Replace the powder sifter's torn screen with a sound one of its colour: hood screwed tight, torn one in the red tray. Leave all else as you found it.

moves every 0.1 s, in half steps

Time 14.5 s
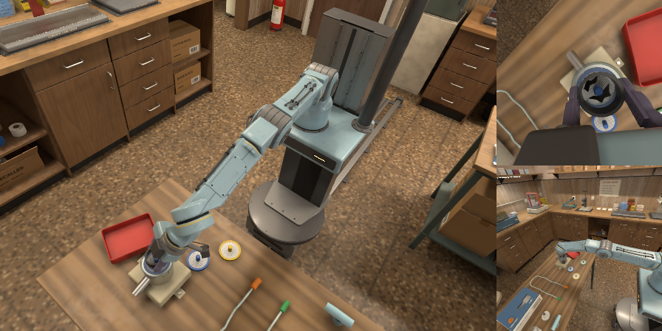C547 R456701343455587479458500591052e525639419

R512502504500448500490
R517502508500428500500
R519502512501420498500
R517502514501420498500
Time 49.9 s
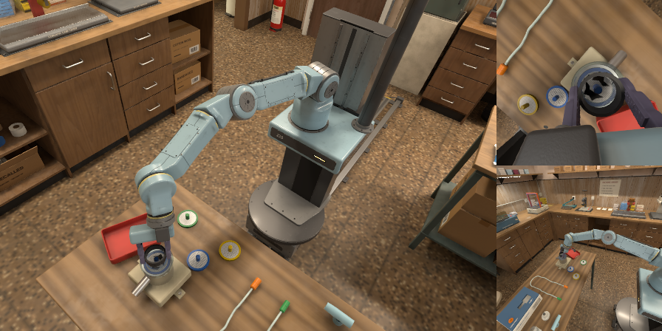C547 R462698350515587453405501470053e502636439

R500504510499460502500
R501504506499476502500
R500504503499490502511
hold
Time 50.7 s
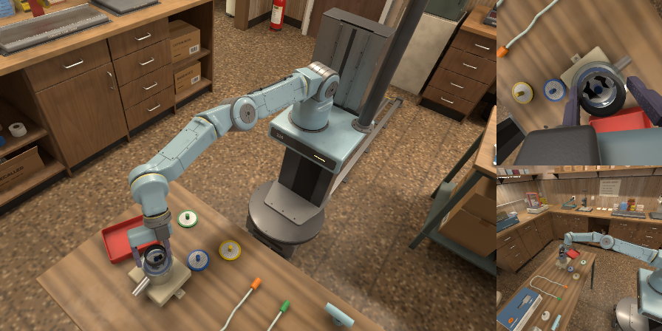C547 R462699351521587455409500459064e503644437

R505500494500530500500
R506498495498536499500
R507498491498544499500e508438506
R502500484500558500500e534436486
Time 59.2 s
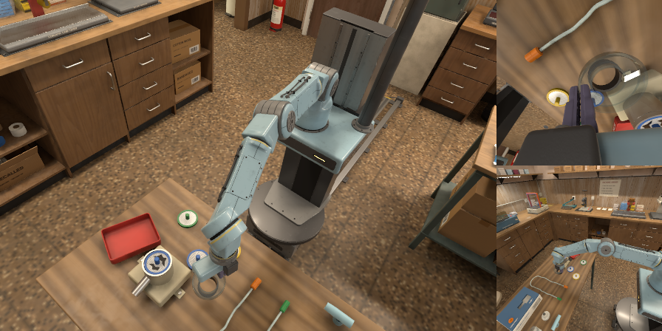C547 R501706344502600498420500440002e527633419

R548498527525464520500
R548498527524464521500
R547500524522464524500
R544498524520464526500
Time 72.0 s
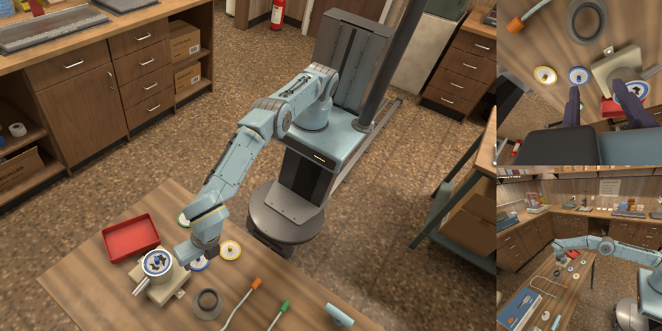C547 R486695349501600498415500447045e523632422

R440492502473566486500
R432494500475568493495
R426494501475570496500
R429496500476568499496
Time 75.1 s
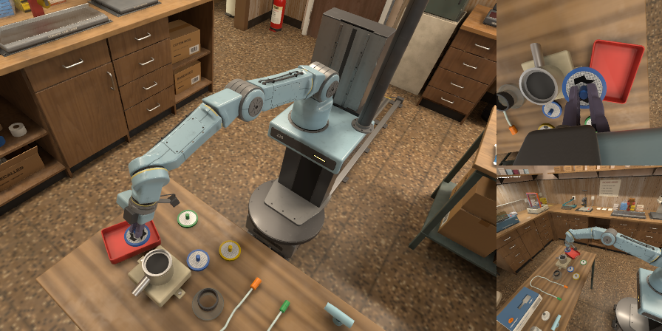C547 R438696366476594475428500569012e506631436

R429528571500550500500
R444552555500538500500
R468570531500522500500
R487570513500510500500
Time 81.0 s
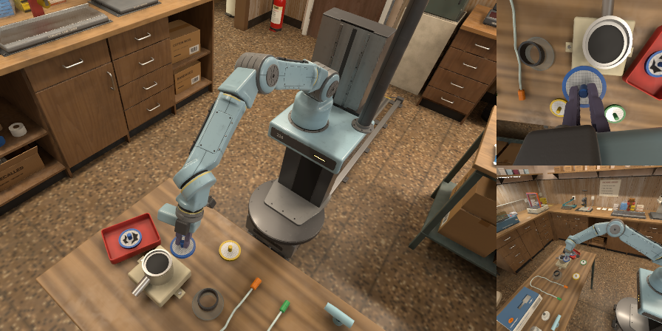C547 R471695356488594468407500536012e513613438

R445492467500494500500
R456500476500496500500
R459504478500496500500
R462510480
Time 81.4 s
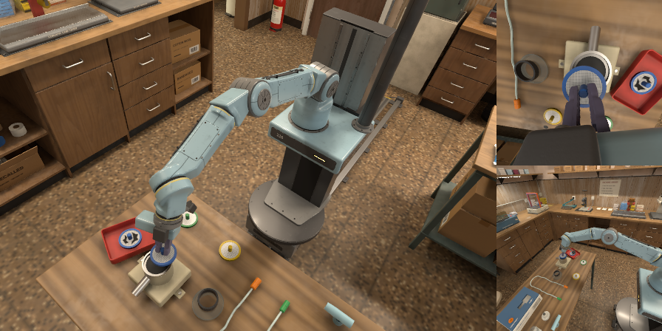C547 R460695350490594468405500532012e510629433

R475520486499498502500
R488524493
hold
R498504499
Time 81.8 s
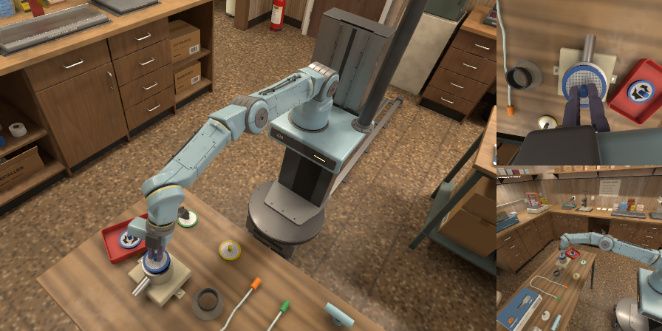C547 R456699348489594468405500531012e510639430

hold
hold
R500506500
R500512500
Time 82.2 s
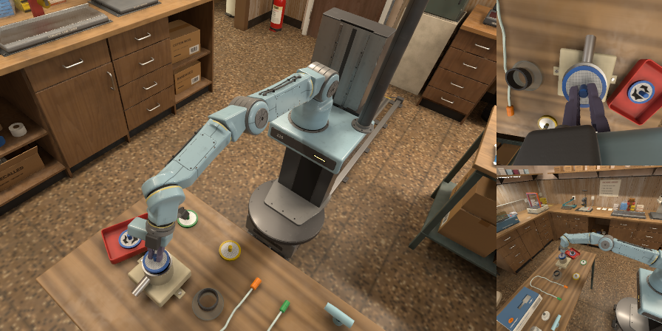C547 R456699348489594467405500531012e510639430

R500518500
R500516500
R500514500
R500514500
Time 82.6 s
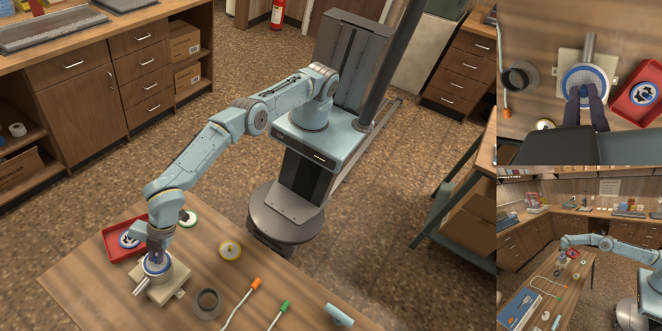C547 R456702348489594467405500531012e510641430

R500510500
hold
hold
R500504500500500500514
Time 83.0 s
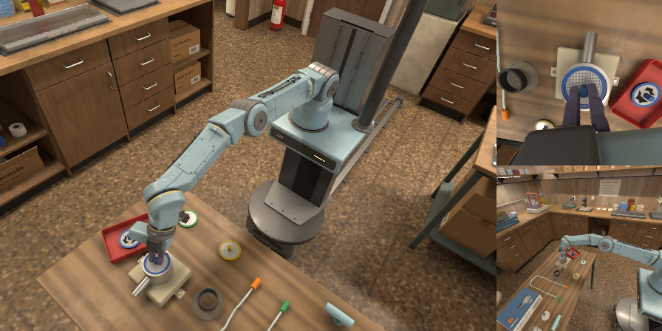C547 R456703348489594467405500531012e510641430

hold
hold
hold
R502490497
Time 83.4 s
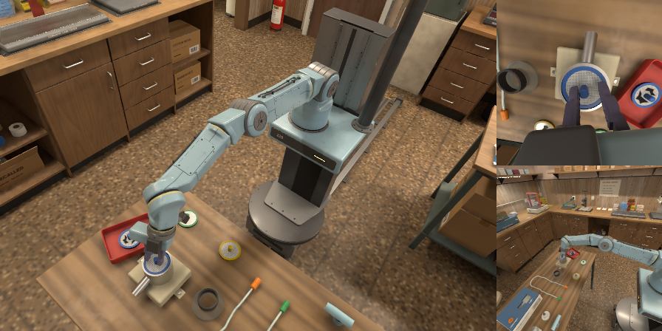C547 R456704348489594467405500531026e510641430

R508474496
R523460490499500502508
R543450480496500502500
R570458463492500501521
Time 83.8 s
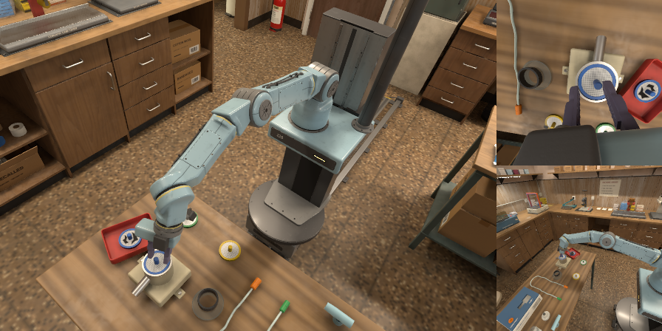C547 R461696346488593466405500531032e512632430

R592478450489500501500
R607496444489500504516
R612500440488500506500
R604506444486500505517
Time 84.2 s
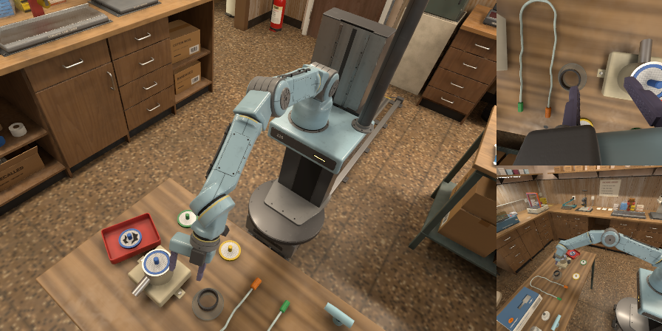C547 R486693333486589457405500531062e522620426

R591524452488500503500
R568544464492500501505
R539562480e510532480
R511564493
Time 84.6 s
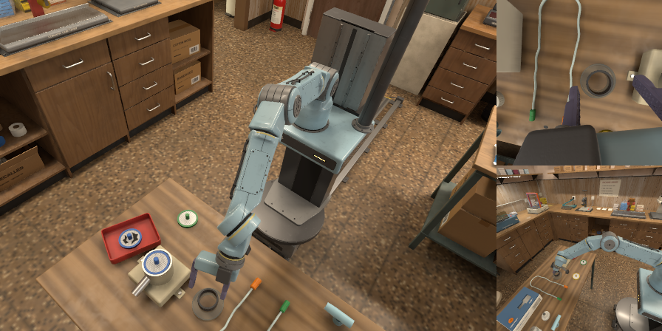C547 R498704326485587453405500531072e529622421

R500550497
R503530500
R500512500499500502500
hold
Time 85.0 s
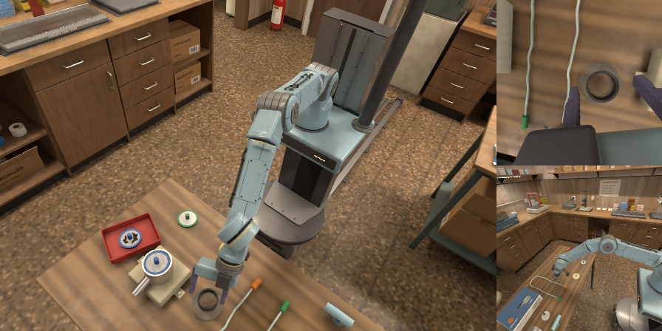C547 R498709326484587452405500531072e528627420

hold
R499512502
R499526502500500500497
R496540502
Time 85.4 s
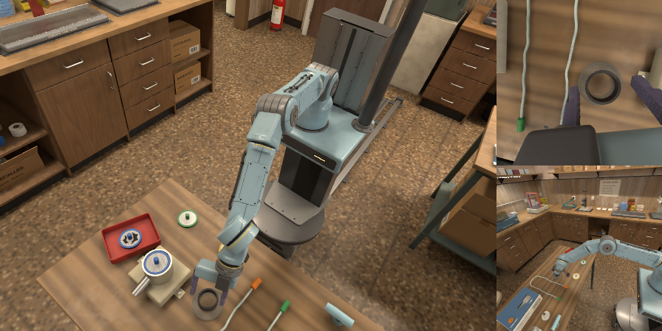C547 R498713326484586452405500531069e528628419

R494546501500500500494
R490540503
R490524503500500500460
R493512502500500500460
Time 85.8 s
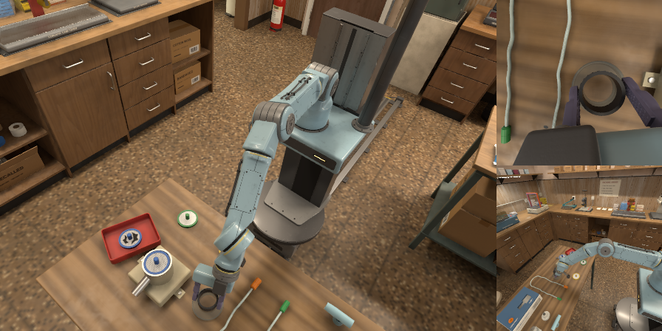C547 R496720327484587453405500531053e527634419

R497504500500500500460
R500502500500500500490
R500502500500500500490
R500502500500500500490
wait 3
R500486500
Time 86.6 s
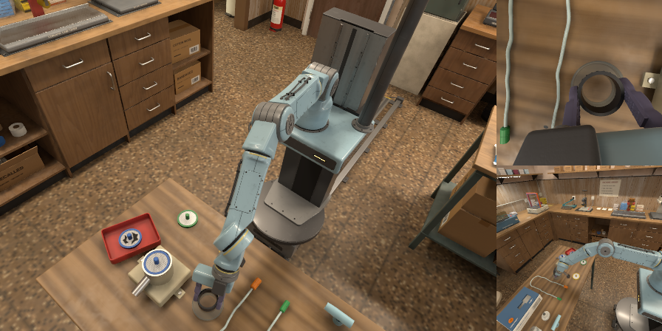C547 R496720327484587453405500531052e527635419

R500466500
R500434500
R499412502
R495398504500496500500
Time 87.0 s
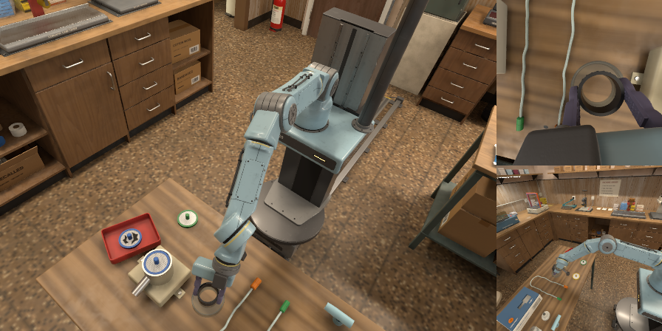C547 R496708327484586452405500531052e527626421

R487398510500492500500
R466416524500478500500
R442436539500462500500
R422462551500452500500
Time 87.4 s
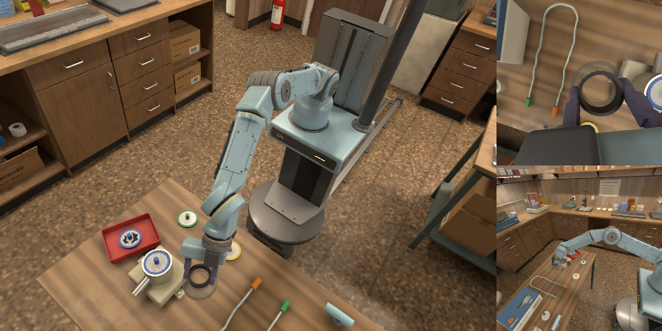C547 R489689332492586450401500516052e519617430

R423488554501450498500
R422498551500450500500e427558545
R421500553500450500500
R428504550500454500500
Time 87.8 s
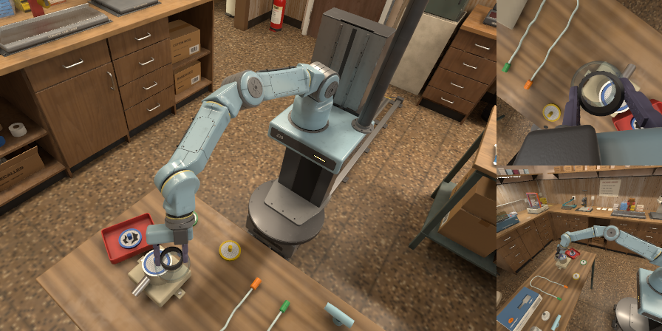C547 R472687343511587451402500479052e504628439

R445514538500462500500
R455524531500470503500
R472530519500480503500
R489530507
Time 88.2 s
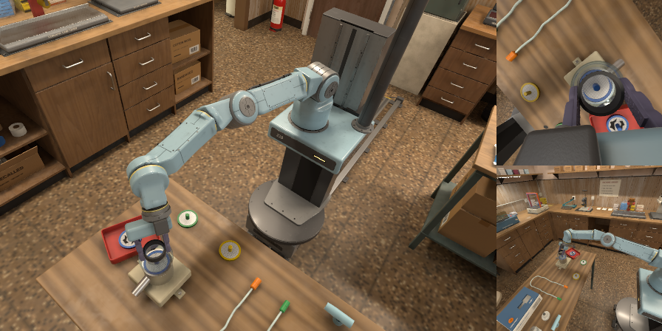C547 R462692350521587455410500457052e503642437

R499520502500498500500
R500510500
hold
hold
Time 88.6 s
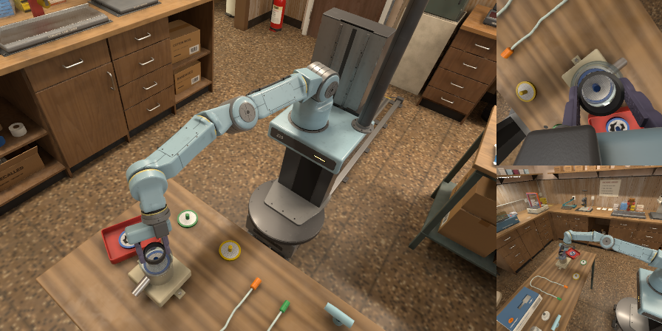C547 R462695350522587455410500456052e503645436

R500504503
R499508504
R499512504
R499514502
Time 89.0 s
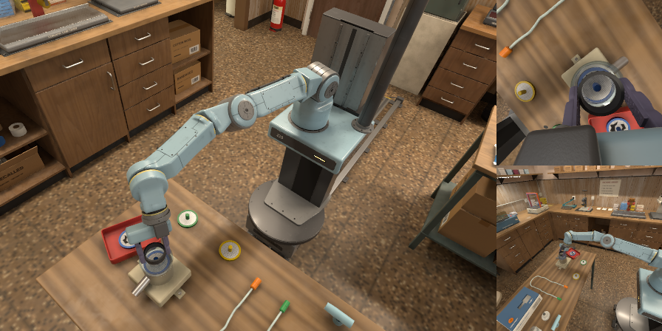C547 R462696351522587455410500456052e502644438

R500512500
R500510500
R500506500
hold
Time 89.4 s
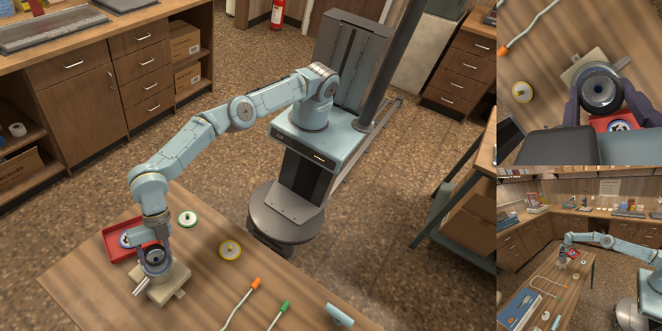C547 R462698351522587455410500456052e502645438

hold
R501502496500516500500
R502502491500534500500
R501502488500550500500
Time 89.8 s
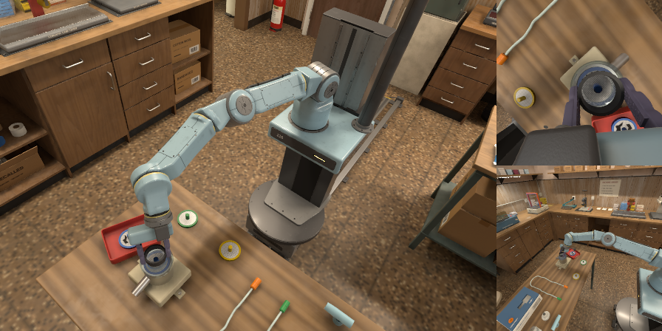C547 R462698350516586452405500468052e500640440

R501502486500562500500e515424504
R499502484500568500500e537426478
R497502485501570498500e550444465
R495502486501570498500e556462455
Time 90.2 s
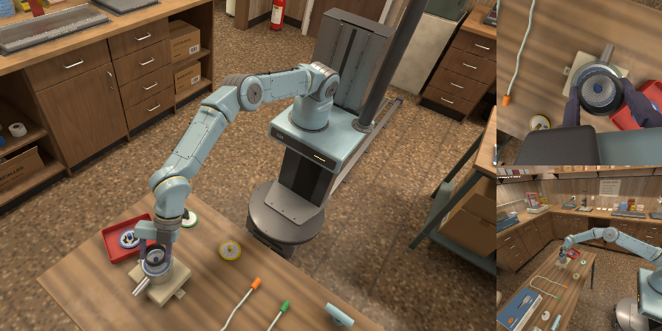C547 R462698347492586450401500515052e506626438

R494502485501572498500
R491502485500574497500
R488502486500576497500
R486502489500578497500
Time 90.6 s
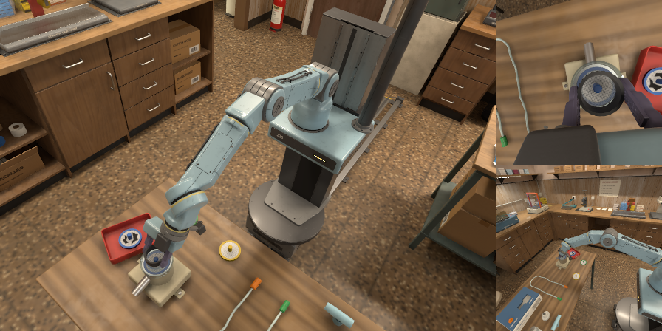C547 R459699344467587463424499565052e521625426

R487502490498570499500
R486502492498564499500
R492500494498544499500
R498500496497516500500
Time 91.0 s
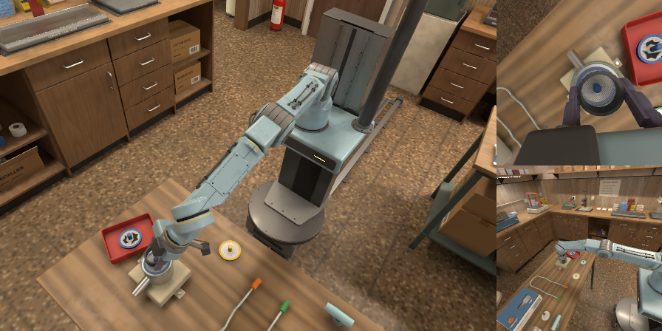C547 R457699343454587481460499592052e527638418

hold
hold
R500500497497500500512
hold
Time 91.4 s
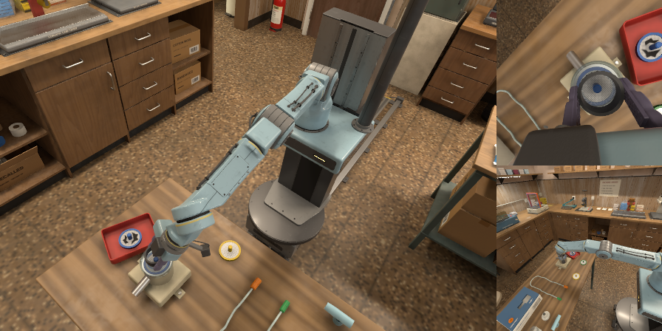C547 R457699343454587481461499592053e527638418

hold
R501500498
R503500500498492499500
R508502499500468500500
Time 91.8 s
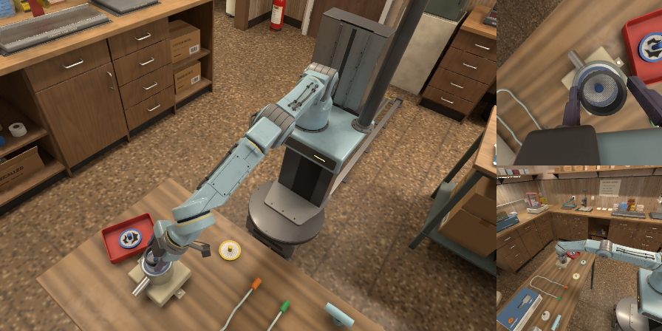C547 R457699342454587479458500591064e527637418

R514500501500444500500
R519500505500430500500
R518500509502426501500
R517500514502422501500
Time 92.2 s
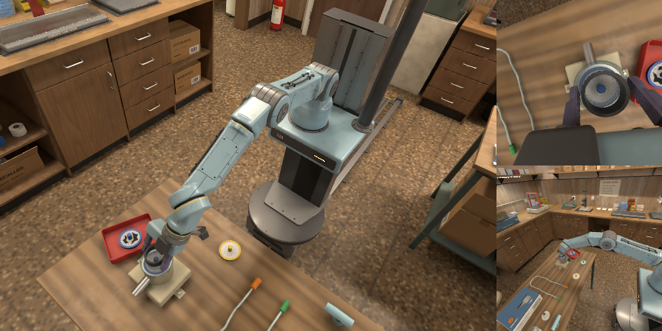C547 R460699343469587461421500562064e520625426

R515500517500424500500
R511500519500426500500
R508500519500426500500
R505502519501426498500e443550544
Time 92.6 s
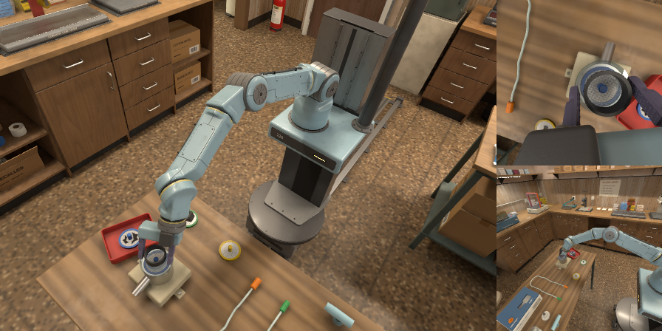C547 R463699347495587450400499510064e506625438

R502500520501428498500e451570530
R498502519500434500497e471572511
R492502514500452500500e495566491
R492502507500466500460e511562473
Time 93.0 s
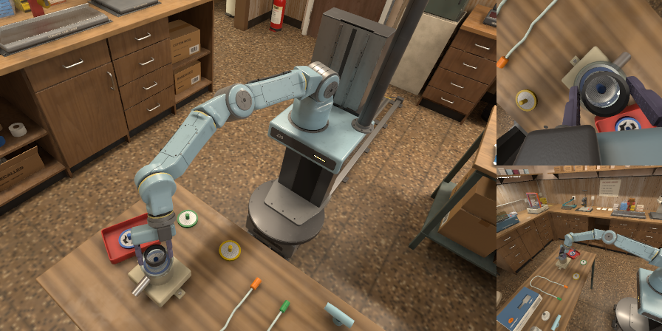C547 R463699350518587453407500464061e500639441

R493502502500480500460
R498500499500496500460
R501500496500516500490
R502500491500532500490
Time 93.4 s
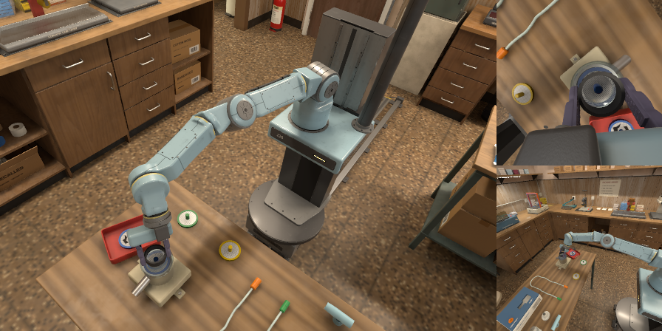C547 R462699351519587454408500461052e501643439

R503500487500550500490e495434519
R502502484500564500500e518422499
R498502483500570500500e541428476
R495500484501572498500e554446461
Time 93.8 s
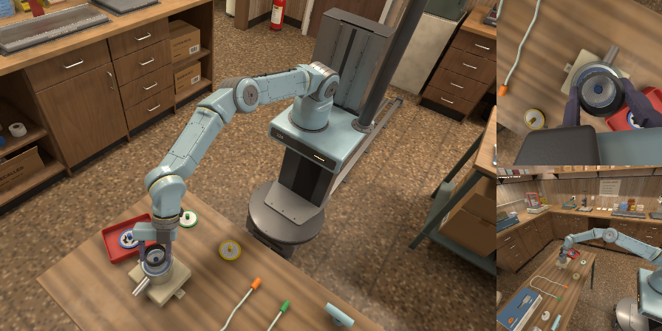C547 R462699348501586450400500497052e504629439

R494502485501572498500
R491502485500574497500
R488502486500576497500
R486502489498578499500
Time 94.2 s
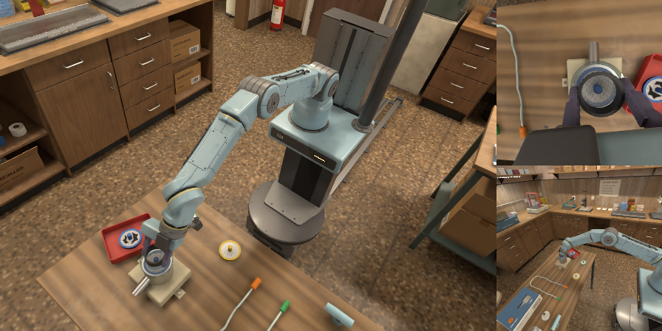C547 R460699344472587459416499555052e518624428

R485500491498578499500
R483500492498572499500
R484500495498564499500
R491500495497538500500
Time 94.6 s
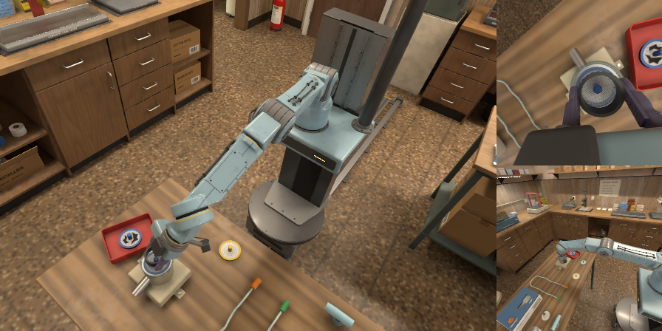C547 R457699343456587479455499589052e527636418

R497500498497514500512
R498500499
hold
hold
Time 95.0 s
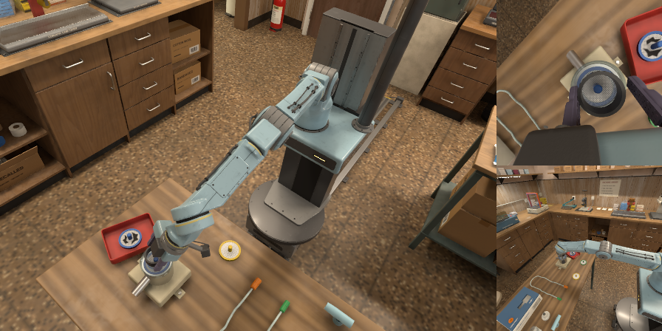C547 R456699343454587481461499592064e527639418

R500498500499496502500
R507500498499474502500
R517500498500448500500
R520498503500432500500
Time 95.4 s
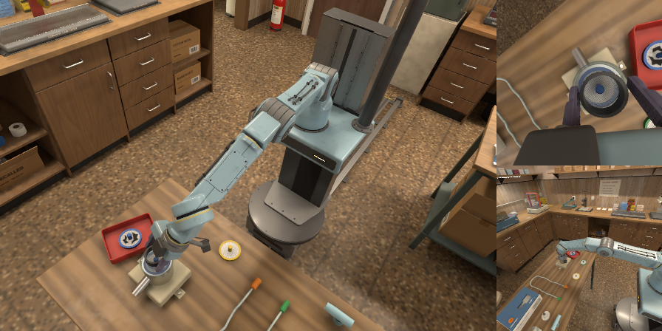C547 R458699342459587472444500583064e526632420

R520500510500424500500
R517500514500424500500
R515500514500426500500
R511500516500426500500
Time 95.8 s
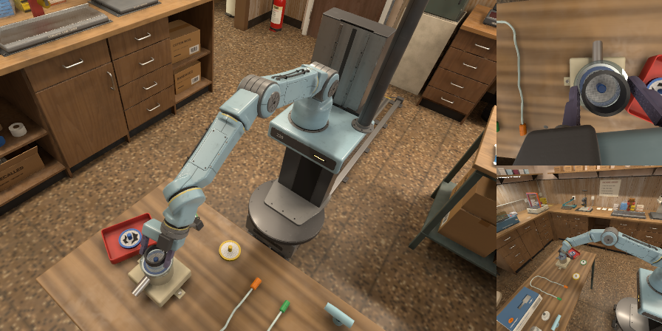C547 R462699345480587454408500540064e514623431

R508500519500426500500
R505500519500426500500e442544546
R505500519500426500500e449562533
R498502519500432500497e465574516
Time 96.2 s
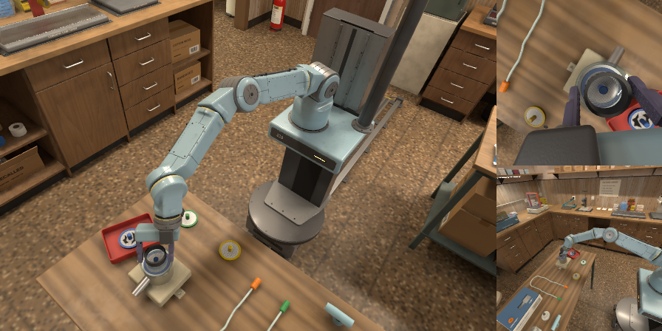C547 R464699348507587450401500485064e502631441

R492502517500448500500
R493502509501464498460
R495500504500478500460
R498502499500492500460
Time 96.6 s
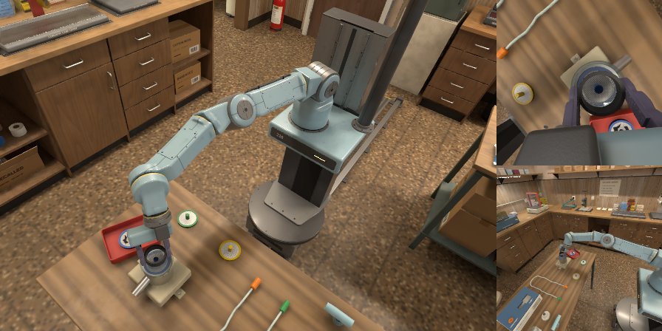C547 R462699351521586455410500457053e501644438

R501502496500512500490
R502502491500530500490
R503502487500546500490
R502502484500562500500e514424505
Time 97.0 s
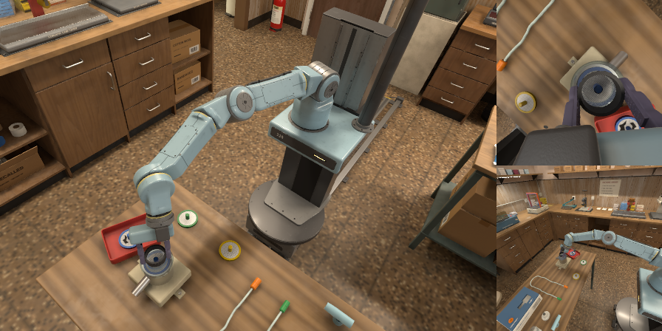C547 R462699350512586451403500476052e500637441

R499502482500570500500e539426480
R496502482501572498500e555442465
R494502482501572498500
R492502484501574498500
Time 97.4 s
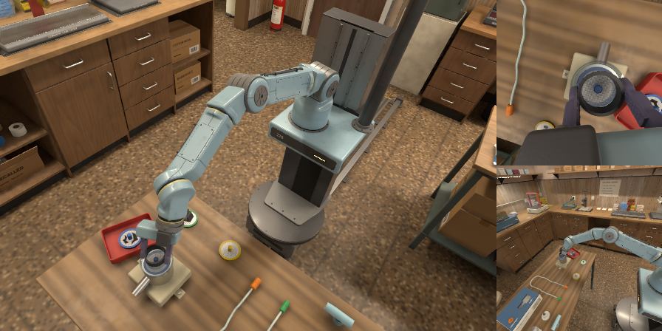C547 R461699346486587452404500527052e510624435

R488502486498576499500
R487502487498576499500
R483502489498576499500
R482502491498574499500
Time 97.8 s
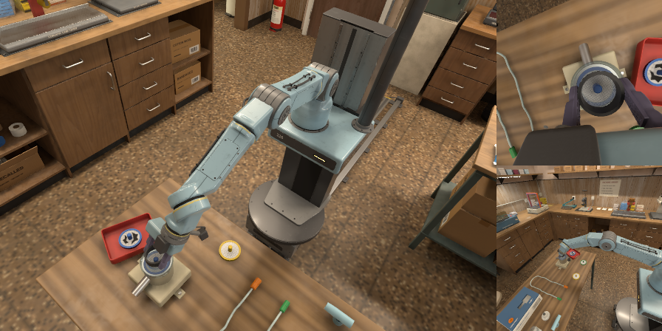C547 R459699344462587468434499575052e524627422

R482502494498566499500
R488500496497542500500
R494500498497518500500
hold
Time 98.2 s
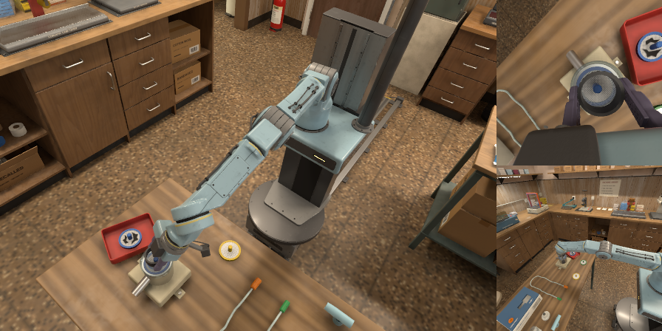C547 R456699343454587482461499592052e527640418

hold
R498500499497500500512
hold
hold
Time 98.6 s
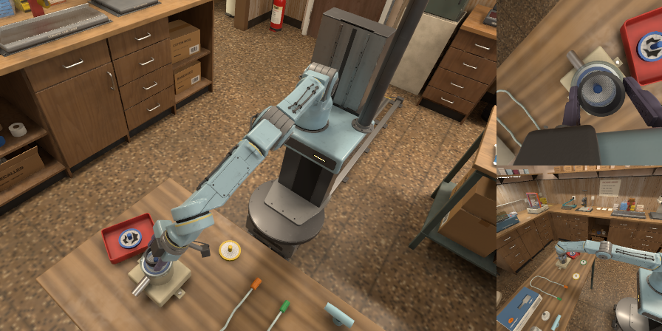C547 R456699343454587481461499592064e527639418

hold
hold
R506500499500478500500
R515500497500452500500
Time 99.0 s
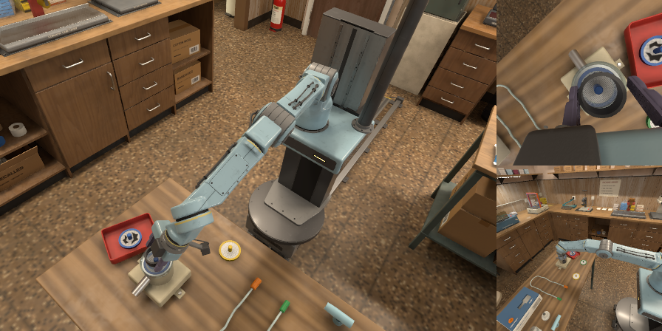C547 R457699343457587476451500587064e527637418

R522500502500434500500
R521502509500426500500
R517500514500422500500
R516498515500422500500
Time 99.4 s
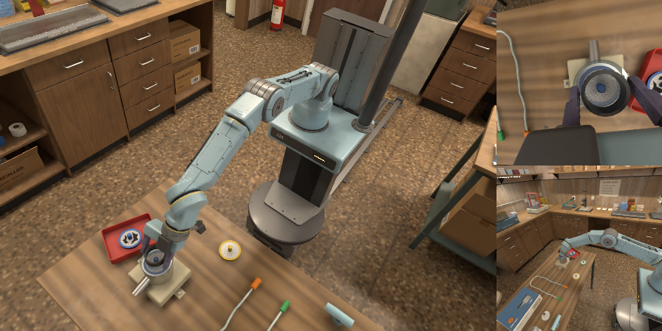C547 R461699344476587457412500548064e519624427

R512498514500426500500
R509500517500428500500
R505502519500426500500
R502500520500426500500e446558539
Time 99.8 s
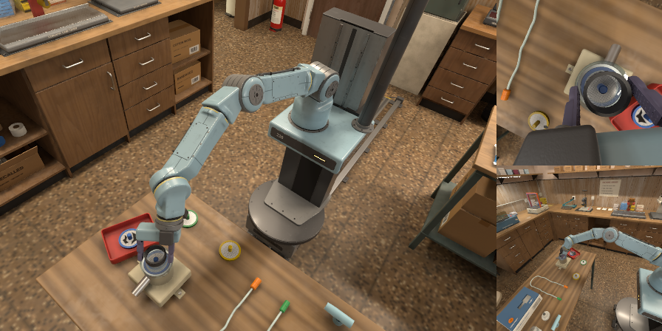C547 R464699348502587450400500495064e506627438

R500502520500430500497e456574524
R494502518500446500500e480568500
R493502509501460498460
R495500504500476500460
